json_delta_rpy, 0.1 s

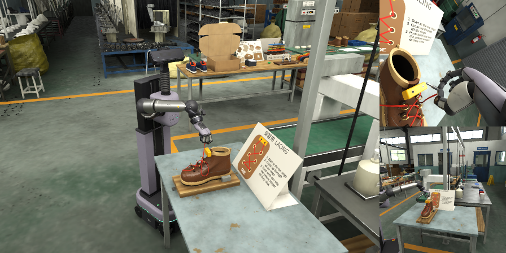R 623 -260 257, 0 -2 -100, 99 -12 0, 0, tips 14 33 90, 18 43 92, 6 38 52, -9 36 47. Base. Camera 1419 -1216 968, -62 65 -44, 73 68 -1

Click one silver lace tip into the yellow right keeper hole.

{"arm": {"position": {"x": 1.0, "y": 1.3, "z": 0.6}, "rotation": {"roll": -6.1, "pitch": -0.6, "yaw": -0.2}}}
